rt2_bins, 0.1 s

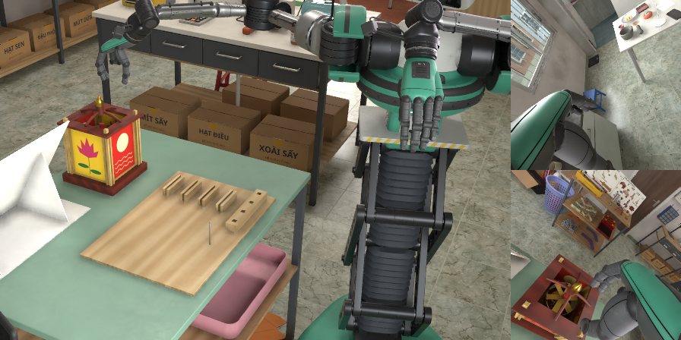R -30 -831 324, 0 -1 -100, -33 -94 1, 50, tips 15 15 124, 24 80 125, 6 80 126, -10 40 66, -21 40 59. L 488 -92 483, -1 0 -100, -100 0 1, 96, tips 15 12 123, 21 -106 124, 4 -106 125, -13 -107 122, -28 -104 102. Base. Camera 1679 -266 1056, -86 -8 -50, -11 99 3

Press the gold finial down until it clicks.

0 128 140 135 128 128 128 70 128 128 128 128 128 128 128 128 128 128 128 128 128 128 128 128 128 128 128 128 128 0 128 128 128 128 128 128 128 128 128 128 128 128 128 128 128 128 128 128
